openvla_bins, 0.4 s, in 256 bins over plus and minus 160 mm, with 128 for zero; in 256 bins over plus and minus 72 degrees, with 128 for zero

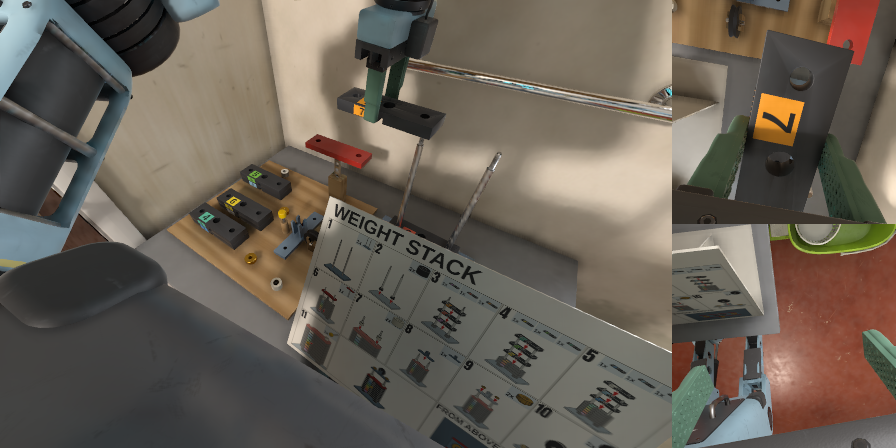R 340 138 73, -1 67 74, 89 34 -30, 110. L 71 -183 394, -5 61 79, 60 -62 51, 50. Base. Head 27 48. Camera 515, 0 -67 -74

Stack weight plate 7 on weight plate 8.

128 128 128 128 128 128 255 199 149 120 129 128 128 92 128 128 128 128 128
